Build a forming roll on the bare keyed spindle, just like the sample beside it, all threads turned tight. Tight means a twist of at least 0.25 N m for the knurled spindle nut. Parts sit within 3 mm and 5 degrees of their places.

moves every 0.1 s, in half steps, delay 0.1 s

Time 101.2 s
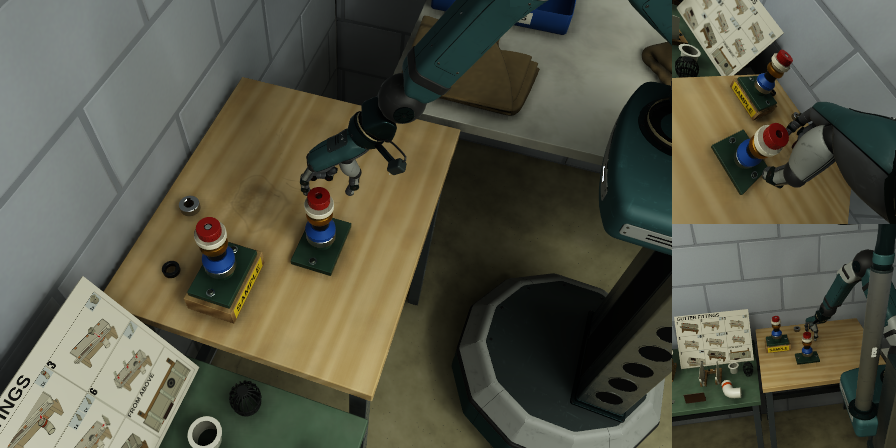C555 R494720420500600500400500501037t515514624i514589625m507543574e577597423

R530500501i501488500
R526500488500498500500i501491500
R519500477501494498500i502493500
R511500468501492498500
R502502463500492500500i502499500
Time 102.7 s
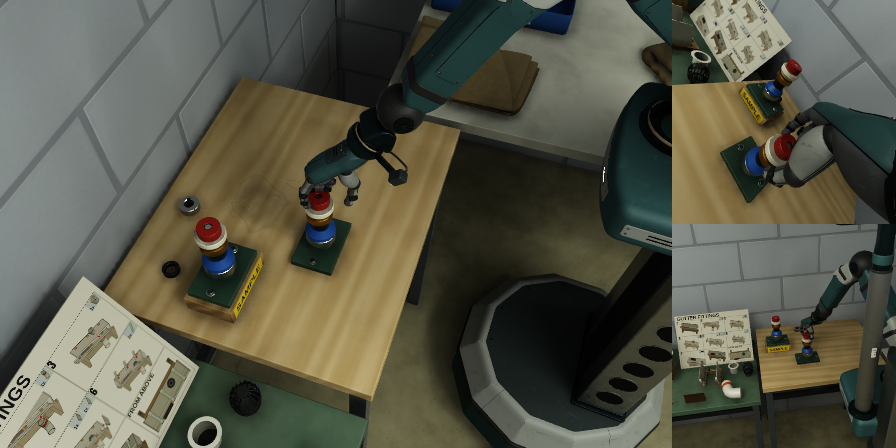C555 R492720415500600500400500497037t515514624i516590625m507543574e576599422

R517500530500506500500i498492500
R523500522500504500500i500491500
R527500512i500490500
R528500500i501491500
R524500486500498500500i502493500
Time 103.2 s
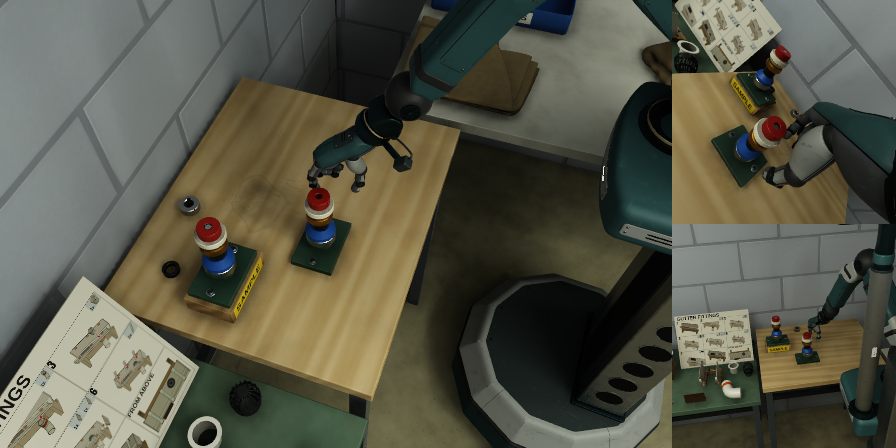C555 R497720421500600500400500502033t515514624i513581625m507543574e579596424

R519500477500496500500i502495500
R511502468500494500500
R502502463501492498500
R491502464501492498500i502503501
R480502468500494500500i502506501
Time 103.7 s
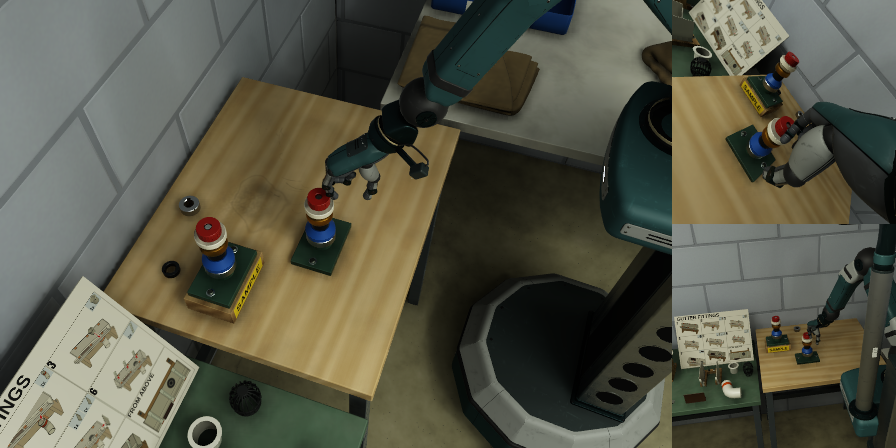C555 R501720415500600500400500497028t515514624i515572625m507543574e580596421

R473502476500496500500i501509501
R470502486i500511501
R469502503i499512501
R472502516500502500500i498511500
R478500526500506500500i498510500
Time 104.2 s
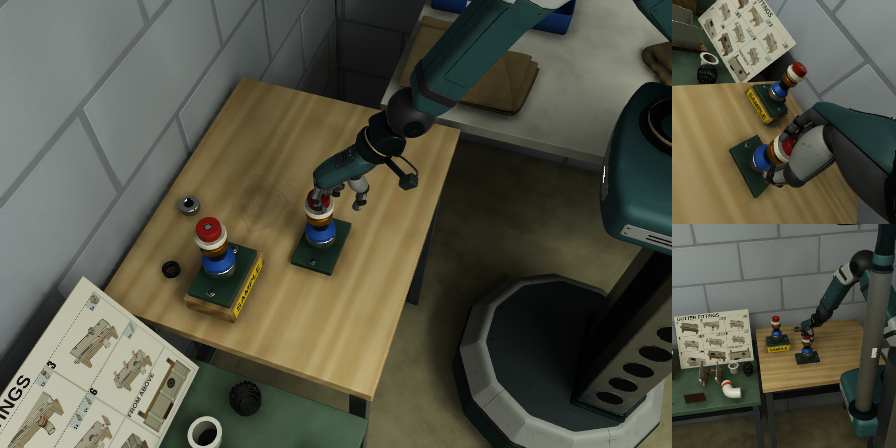C555 R495721411500600500400500494030t515514624i518576626m507543574e577598419

R484500538500508500500i498508499
R492502532
R499500517i497496500
R502500504i497493500
Ri497491500
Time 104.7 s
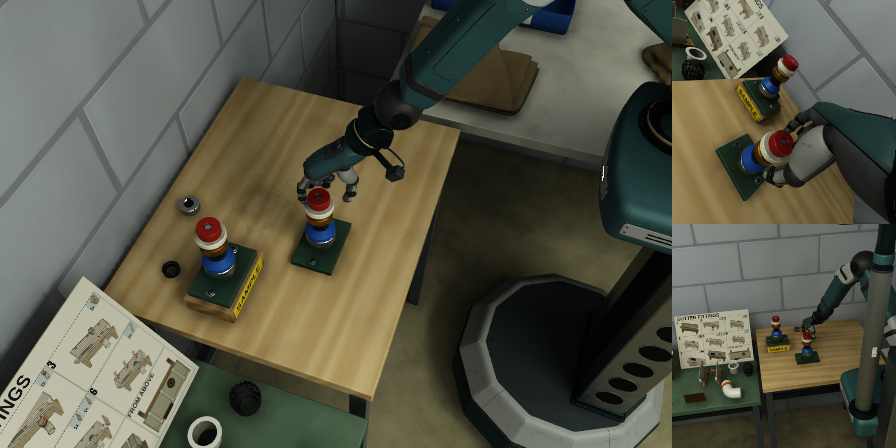C555 R492721416500600500400500498037t515514624i516590625m507543574e576599421

Ri498489500
Ri499487500
Ri500486500
R505500509500502500500i500485500
R511500522500504500500i501484500
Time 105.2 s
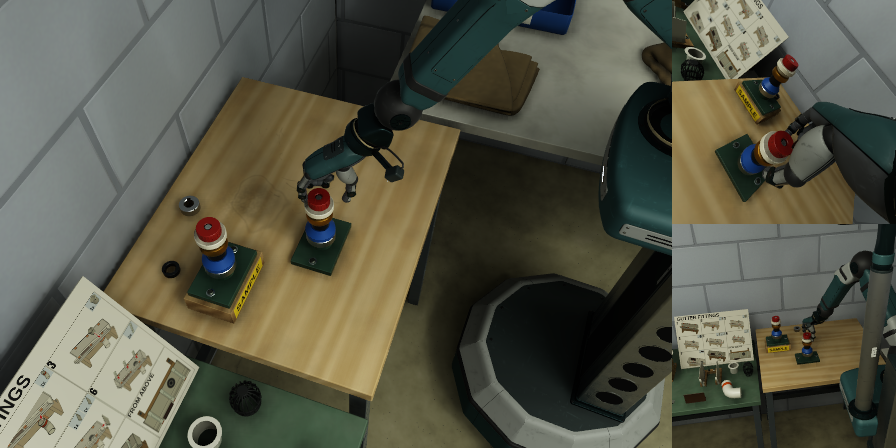C555 R491721416500600500400500498036t515514624i514587625m507543574e576599422

R516500528500506500500i501483499
R522500526498506499500i502482499
R529500516i503483499
R530500504
R528500492500498500500
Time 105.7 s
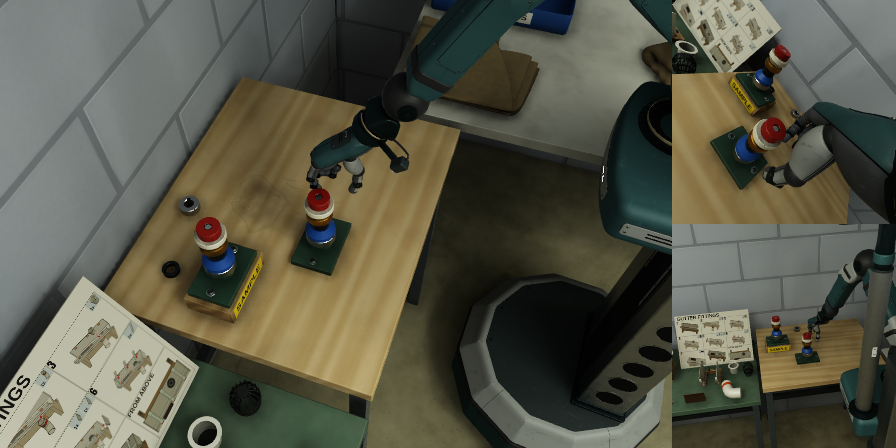C555 R496721421500600500400500502028t515514624i514572625m507543574e578597424

R522500482500496500500i501500500
R516500474500494500500i500509501
R508500468500492500500i499511501
R497500466500492500500i499511501
R485502467500494500500i500511500
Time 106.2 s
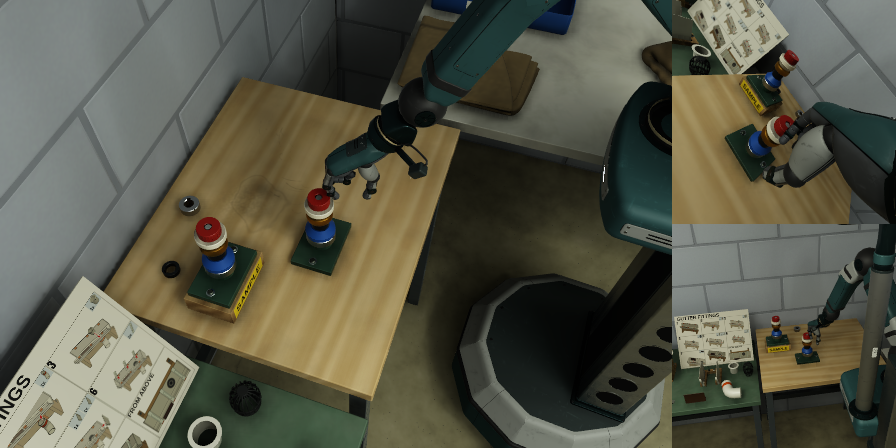C555 R501721416500600500400500498028t515514624i515571625m507543574e579596421

R476502472500494500500i500512500
R470502483i500514500
R467502496i499515500
R467502512498502499500i498514500
R472500524500506500500i497511500
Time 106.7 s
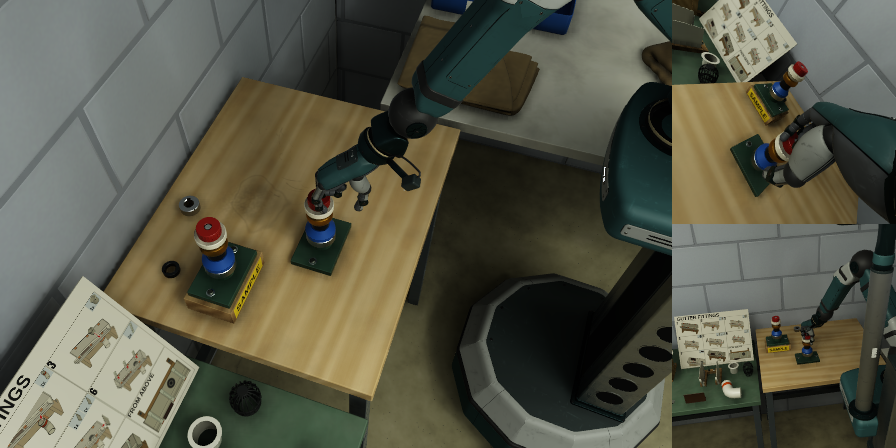C555 R495721410500600500400500494032t515515624i517580625m507543574e576598419

R484500536500508500500i497507500
R494500539500508500500i497500500
R504500539500508500500i498495500
R512502536500508500500i499492501
R520500527i500490501
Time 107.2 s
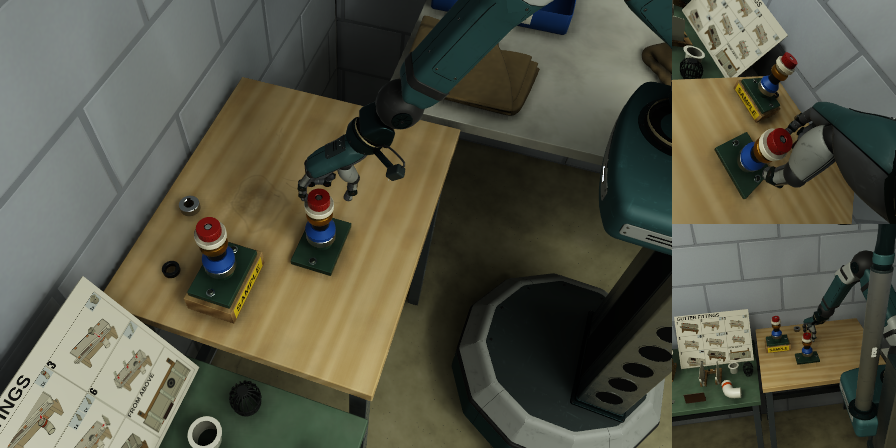C555 R493721419500600500400500500037t515514624i514590625m507543574e576599423

R522500518i501490501
R514500509500502500500i501490500
Ri501493500
Ri501495499
Ri501497500
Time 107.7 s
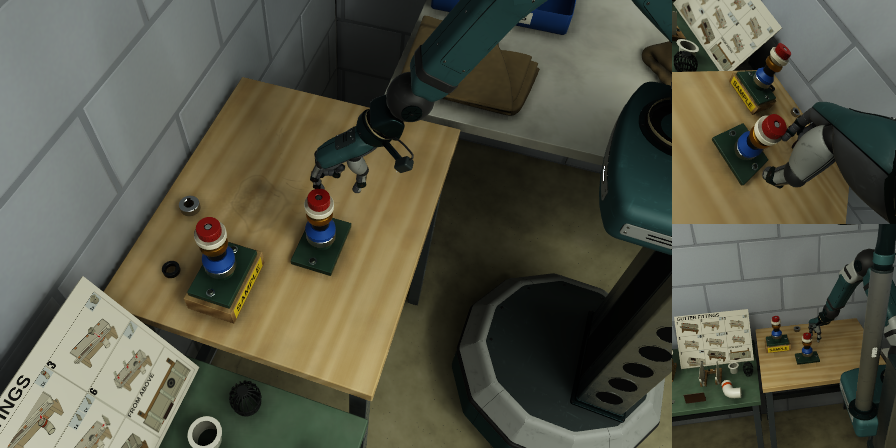C555 R496721422500600500400500502031t515514624i514577625m507543574e577598424

R501500498
R505500497i501499500
R509500495i501499500
R512500495500498500500
R511500493i501499500
R509500492i502499500
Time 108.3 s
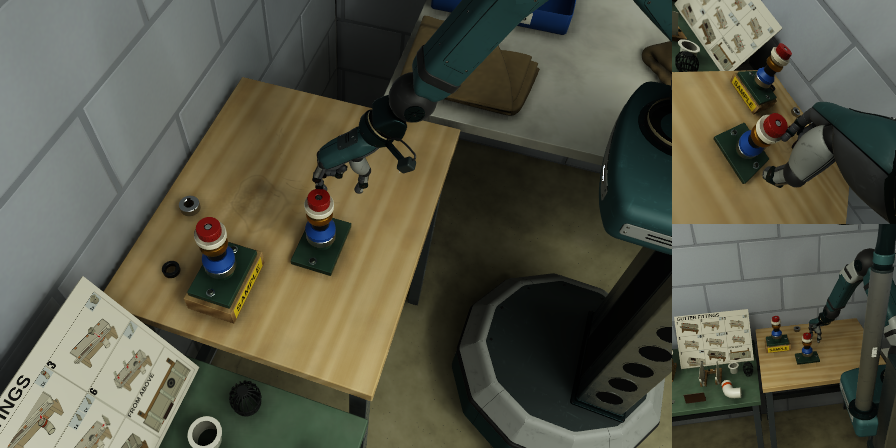C555 R498721421500600500400500502031t515514624i514578625m507543574e578597424

R509500489500498500500
R509500486500496500500
R507500485i502500500
R503500484500496500500i502502500
R501500483i502504500
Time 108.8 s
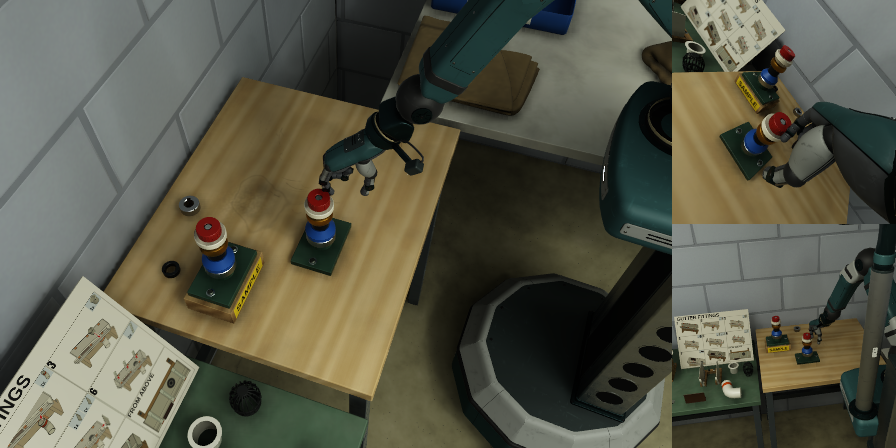C555 R500721419500600500400500501030t515514624i515575625m507543574e579596423

R501500483500496500500
R498500483i501507501
R497500482501496498500i501509501
R494500482501496498500i501510501
R493500484500496500500i501511501
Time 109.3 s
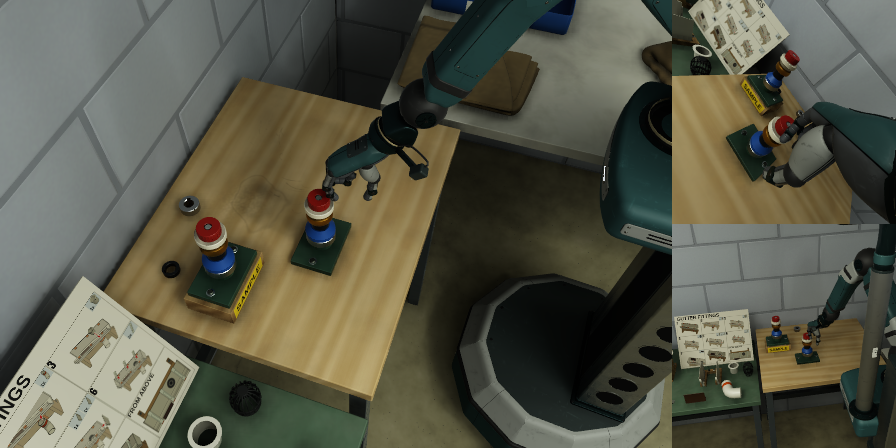C555 R501721416500600500400500498029t515514624i516573625m507543574e579596421

R491502485i500512500
R490502487500496500500i500513500
R489502488i499514500
R485500490500498500500i499515500
R485500493i498515500
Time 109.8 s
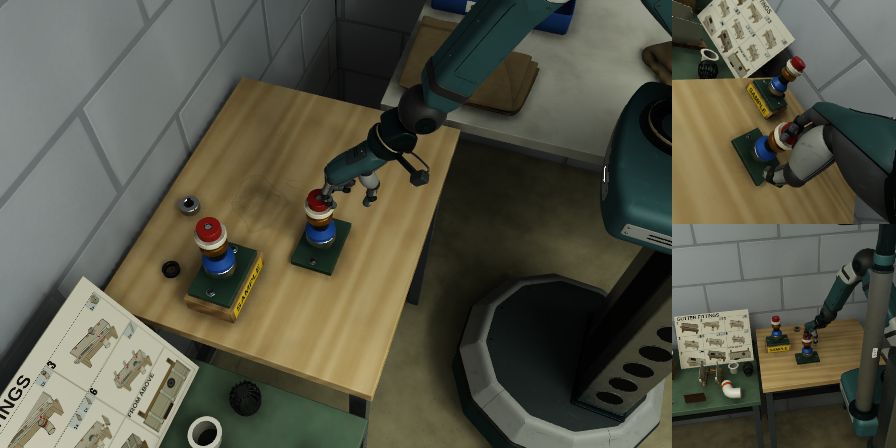C555 R500721412500600500400500495030t515514624i517576625m507543574e579596420

R484500494500498500500i498515500
R484500497
R484500500i497512499
R486500501
R486500504i496510499
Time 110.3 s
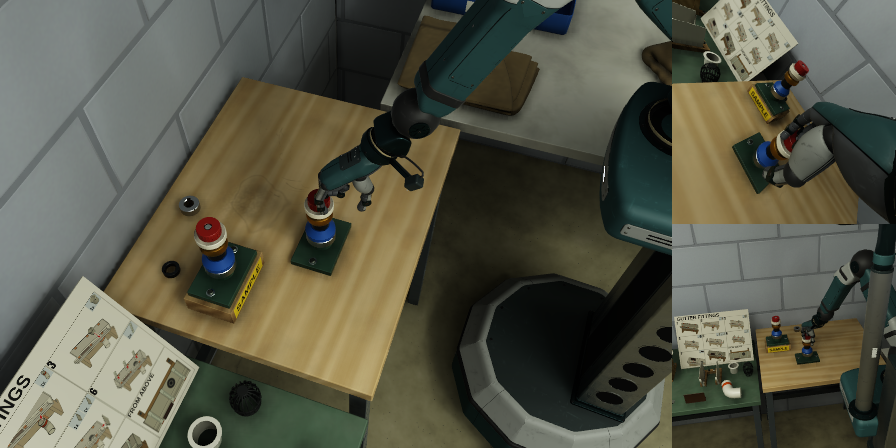C555 R498721410500600500400500494033t515514624i517583626m507543574e578597419

R486500507i496507499
R484500510i496507499
R483498512
R487494513
R490490512i495511500
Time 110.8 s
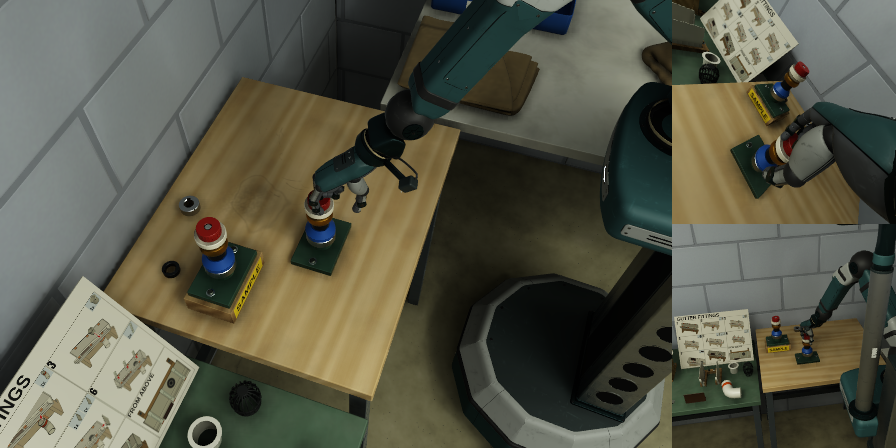C555 R496721410500600500400500493031t515514624i516578625m507543574e577598419

R490486512
R490482512
R491480514
R495482512
R495480512i496505498
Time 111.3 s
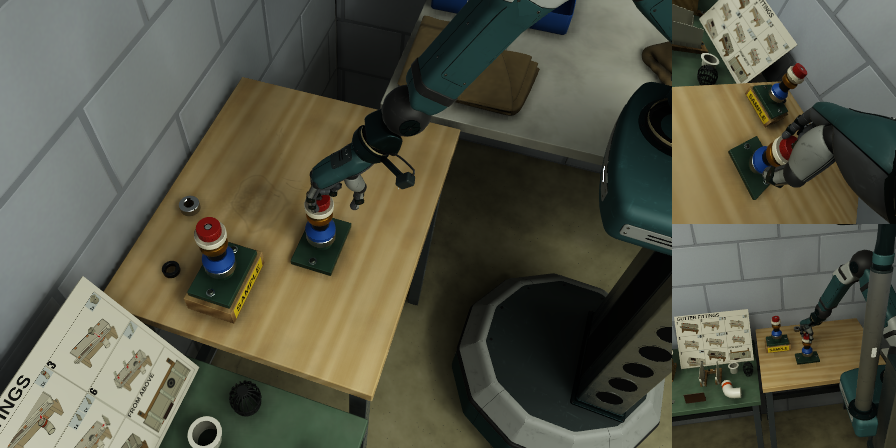C555 R495719410501600500400501494035t515514624i514585626m507543574e578597419

R500486510i499499499
R500492503i502493500
Ri503492501
hold
hold
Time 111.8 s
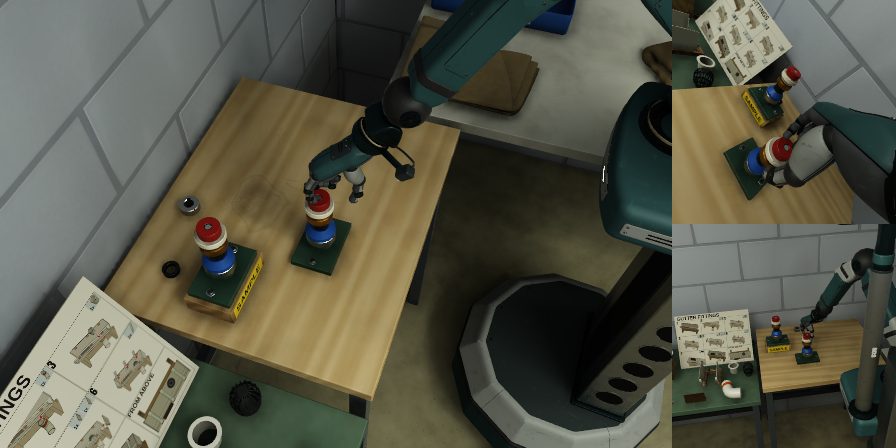C555 R494716411500600500400500494033t515514624i514581625m507543574e579596420

hold
R496498502506492499500t500498501i500501500
R489498504514480501500
R482500506526466506500t500499500
R478502508535454508500
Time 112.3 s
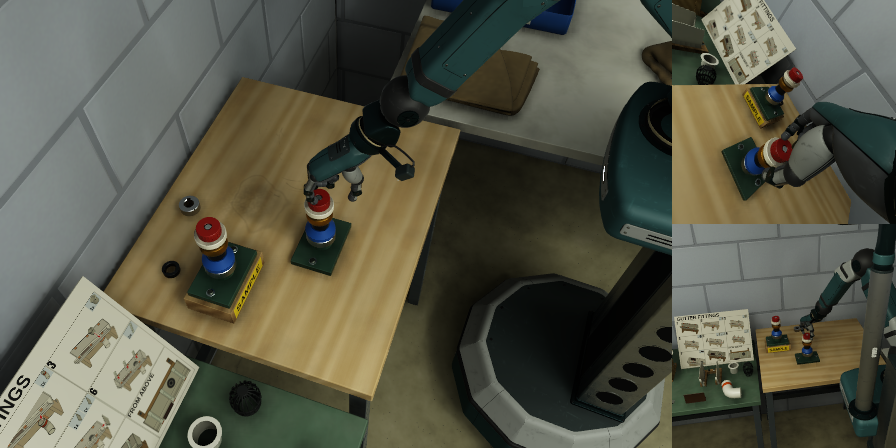C555 R493716412499600508401500484034t515512625i515581626m507543574e578596420

R478504508538450513500
R482508509538452516500
R491518505533460517500
R497524500526470516500
R501520498517480511500
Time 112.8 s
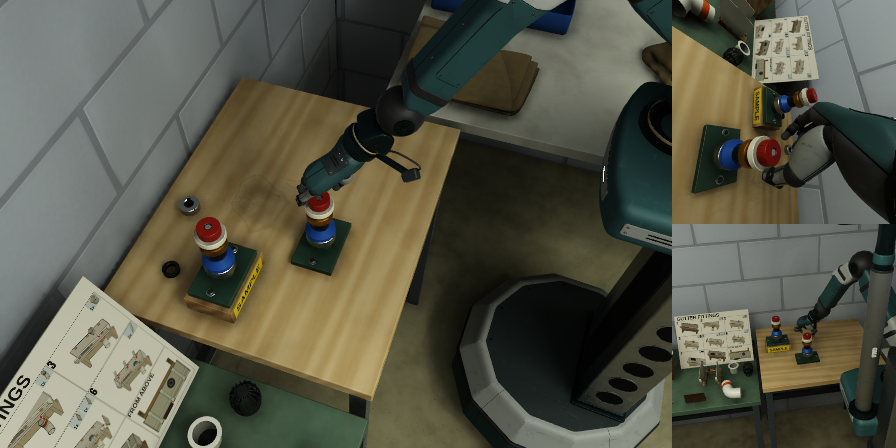C555 R488718415477591535416500446034t515513624i515581626m507543574e575600419

R503514500511488506500
R500506500505494504500
R500502500503498503500
hold
R501500498500500500500
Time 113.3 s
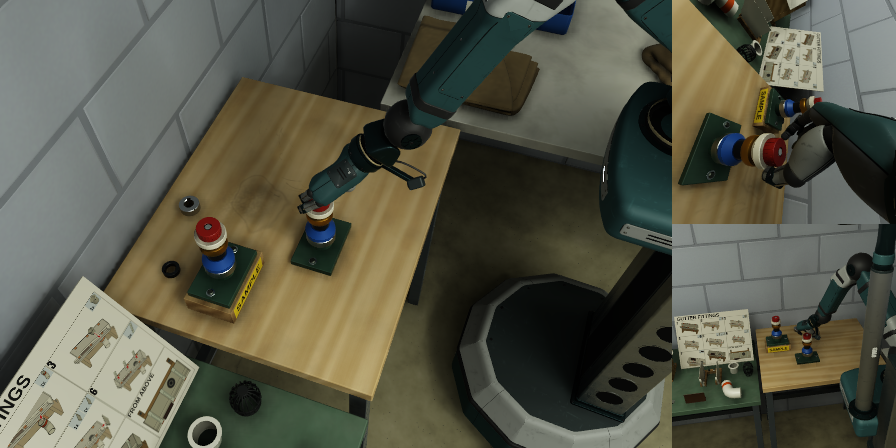C555 R487721415469587540421500439034t515513624i515581626m507543574e574601418

hold
R500500500
Rt500505500i500495500
R499500502
R497500503t500505500i500495500
Rt500504500i500494500
Rt500504500i500494500
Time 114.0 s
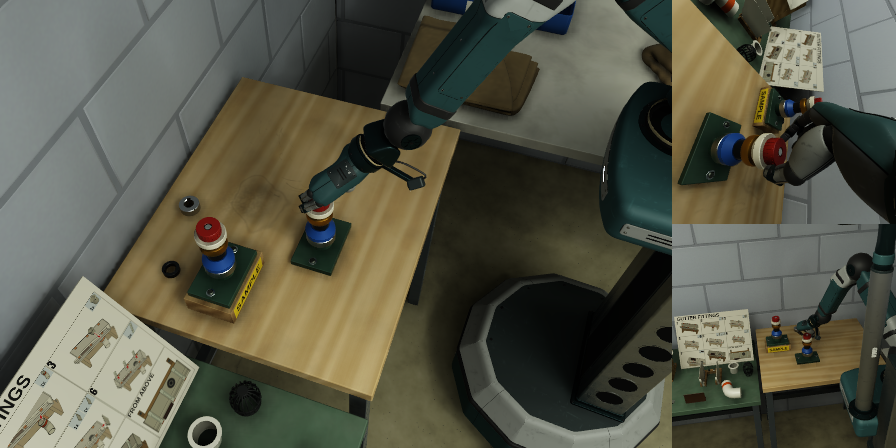C555 R487721415470587540421500439027t515518624i515576626m507543574e574601418

Rt500504500i500494500
Rt500504500i500494500
Rt500504499i500494498
Rt501516496i502482495m500500497
Rt502528492i504472490
Rt503532490i505468488m500500497
Rt503533489i506467487m500500497
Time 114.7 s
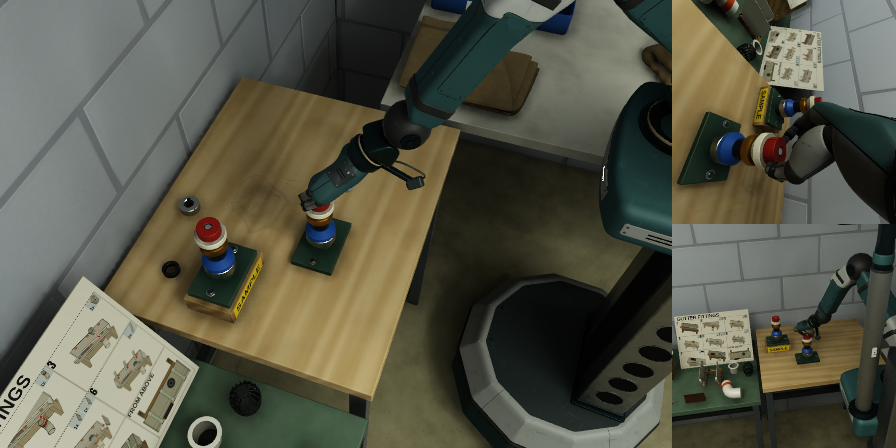C555 R487721415470587540421500439019t515522624i515569625m507543572e574601418

Rt504535487i504465485m500500497
Rm500500497
Rm500500497
R502498501497504497500t507536487m500500497
R502498501494508495500
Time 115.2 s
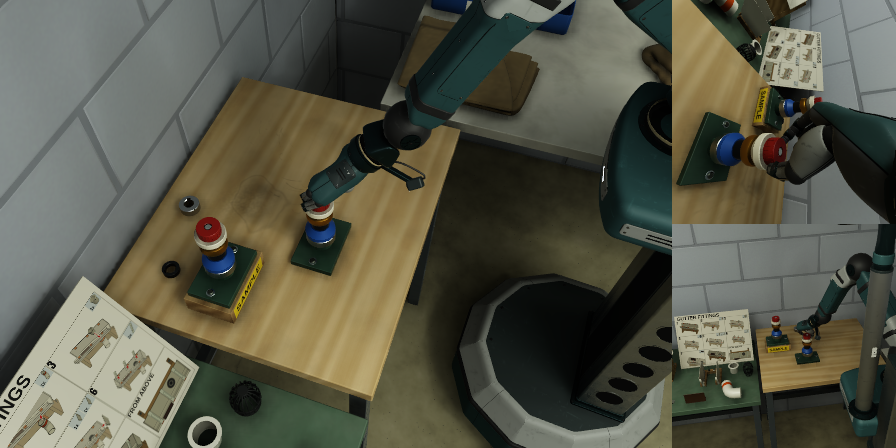C555 R487721415470587539421500439019t513522624i515568625m507543567e574601418

R500496503489514491500m500500497
R499496504482520488500
R498496506476528485500
R498496506473536486500t509536487i506467486m500501499
R498496509470540486500
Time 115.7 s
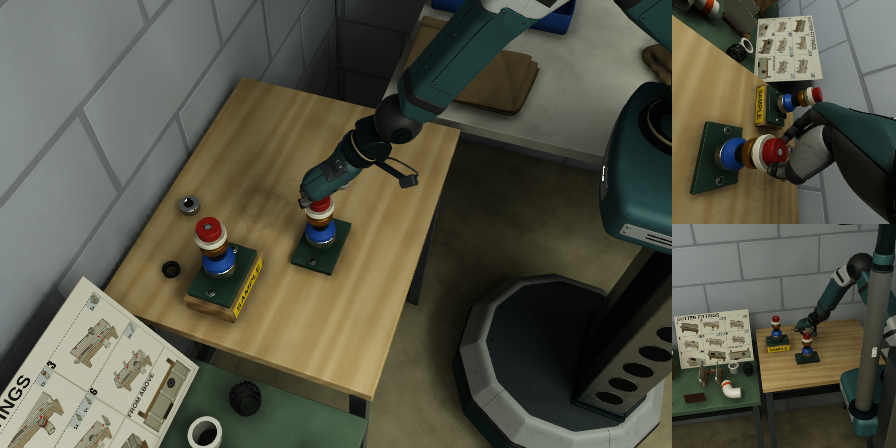C555 R487721415485594529411500455019t511522624i515568625m507543564e574601419

R498496509470542489500
R500498510471542491500
R500498510469544493500
R501498511470546496500t512536487m500501499
R502498510470546499500
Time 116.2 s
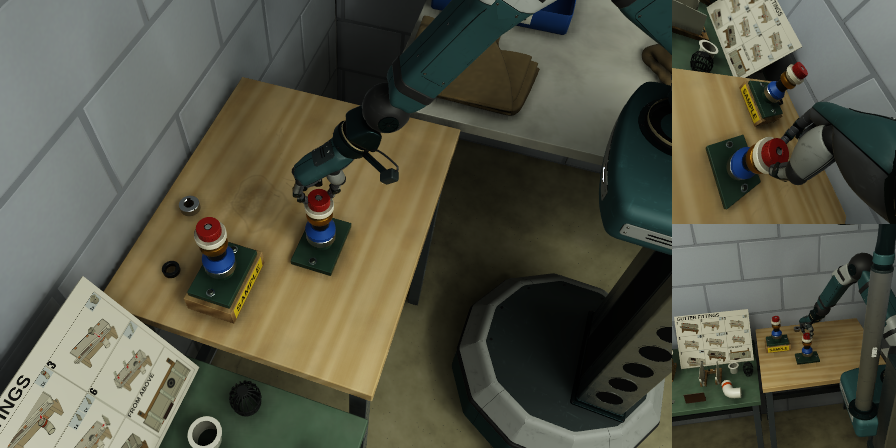C555 R487721416499600505400500491018t508523624i515568625m507544563e573602421

R504498511470544501500t515536487
R504500511469542503500
R505500509473538504500t518535487
R505500509478532505500
R505500509483524504500t521535487
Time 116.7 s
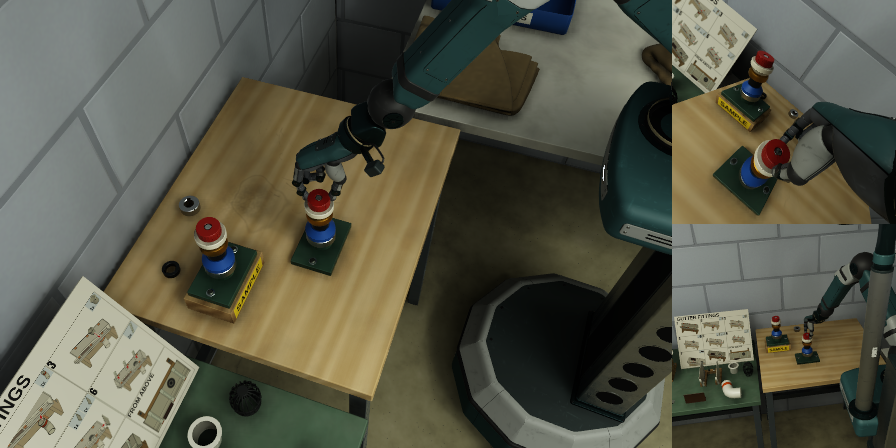C555 R487721416494598480403500526018t505524623i515568625m507545562e574601423

R505500507489516504500
hold
Rt522535487
R502500507498504499500t523535487
hold
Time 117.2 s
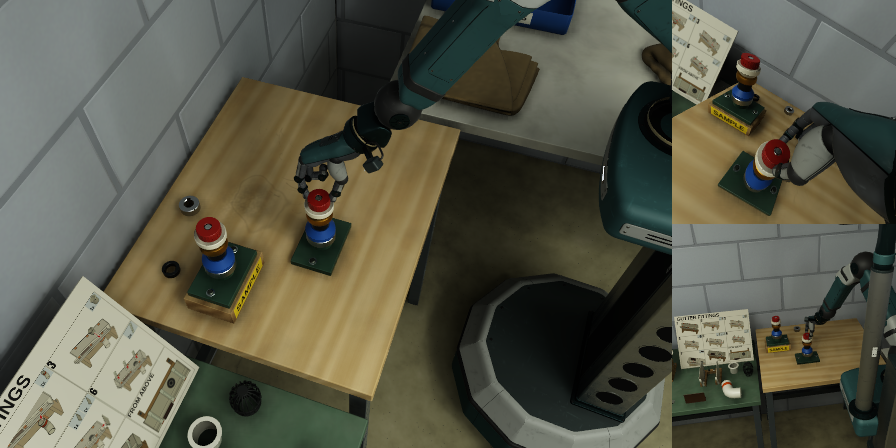C555 R487721416490596475406499534017t505525623i516569625m507545562e574601423

Rt524535486i505467486
Rt515527492i503474491
Rt507509499i501491498
R500498503t499499500i500501500
R500496500t498496500i501504500
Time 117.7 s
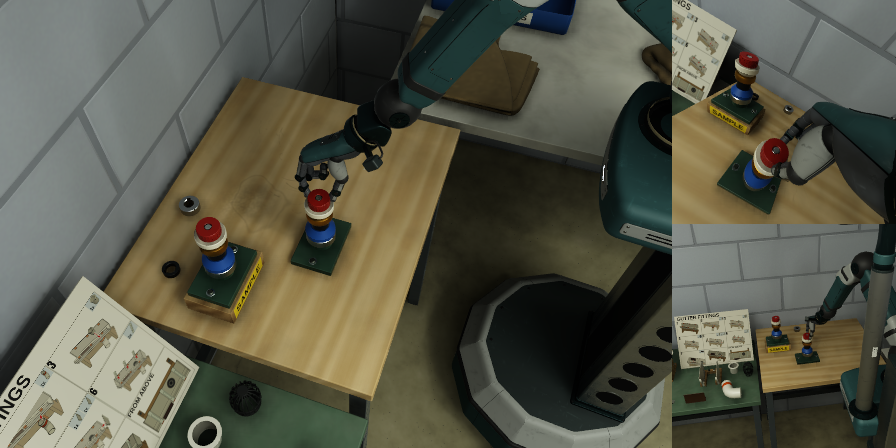C555 R487721417491596475406500534018t506524623i515569625m507545562e574601423

Rt499495500i500505500
R500496503t505486500i500513500m500499505
Rt508489501i500511500m500498507
R502498501t508493501i500505500m500499508
Rt505499501m500500506
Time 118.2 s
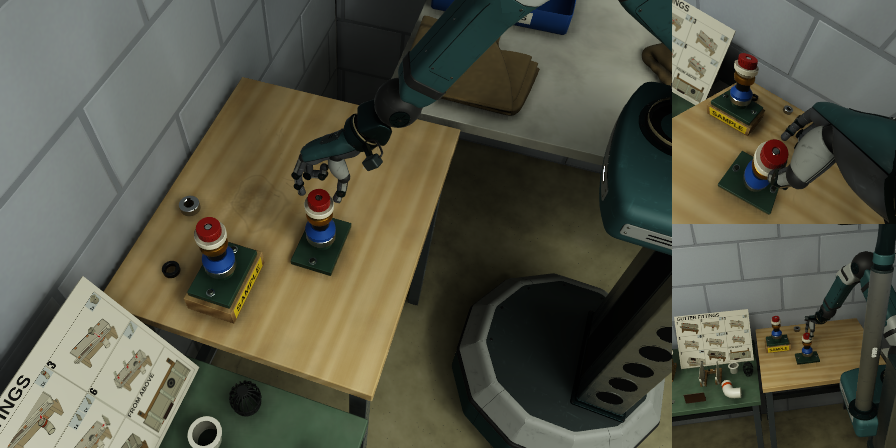C555 R487720417490596474406500535036t510511624i515583625m507544568e574600423

Rt503501500m500500505
Rt502501500
R500498500t501498500i500503500
R502490501
R507480501
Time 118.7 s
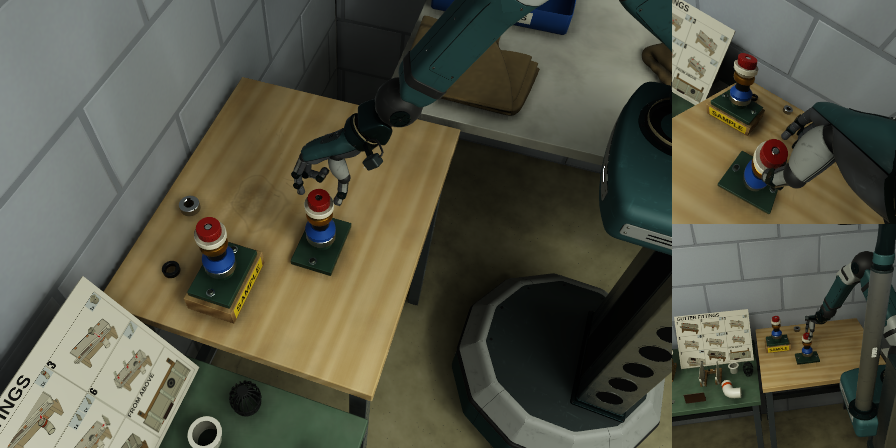C555 R488719417490596474406500535037t515511624i515583625m507543574e575600423

R516464500
R527448502
R542436503
R553432502
R554438500
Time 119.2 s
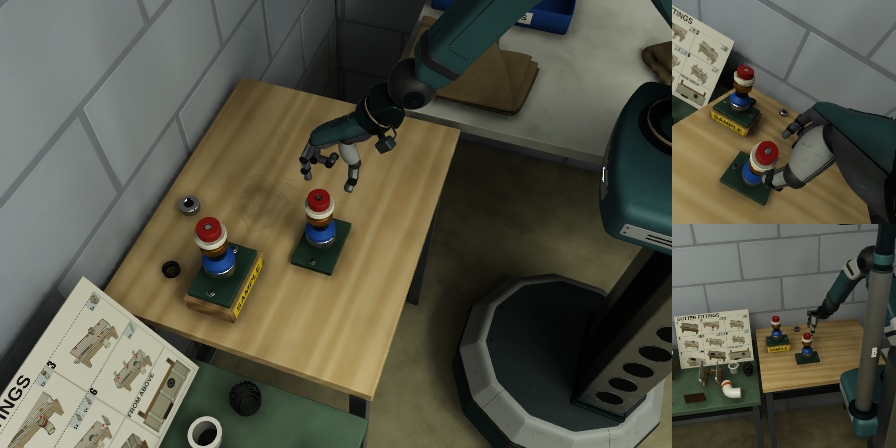C555 R495707418490596474406500535039t515510624i515584625m507543574e588589423

R548448501
R536466501498502499500
R521480499
R510490500
R506496499
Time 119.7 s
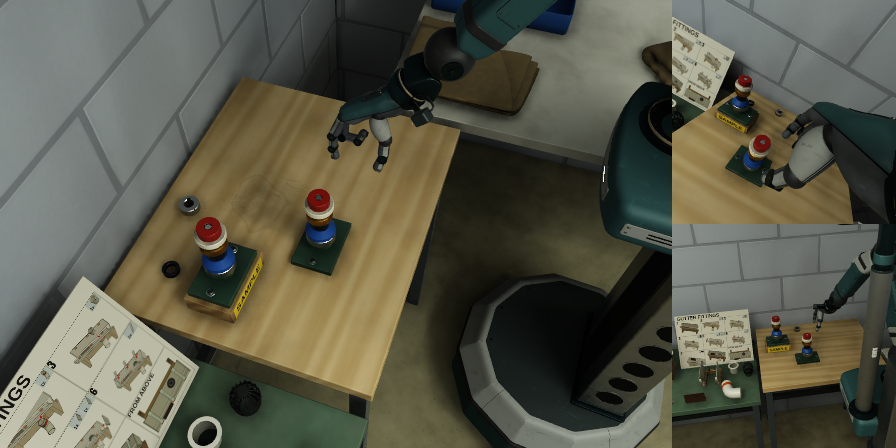C555 R505696418490596474407500536039t515510624i515584625m507543574e599583423

hold
hold
hold
hold
hold
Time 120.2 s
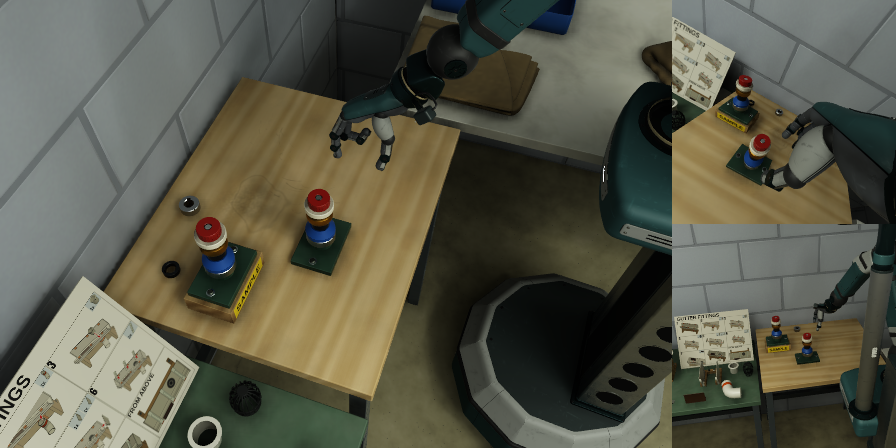C555 R505696418490596474407500536039t515510624i515584625m507543574e599583423

hold
hold
hold
hold
hold
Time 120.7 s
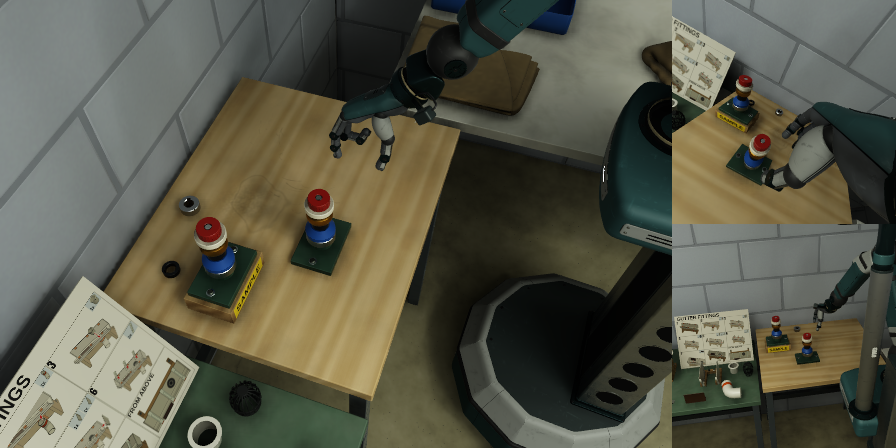C555 R505696418490596474407500536039t515510624i515584625m507543574e599583423

done
